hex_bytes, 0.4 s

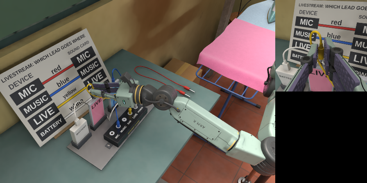R -136 605 614, -93 18 31, 32 0 95, 11. Base. Camera 810, 1 71 71, 100 -1 0

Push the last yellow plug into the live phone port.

79780D80680481B80CFFF800800800
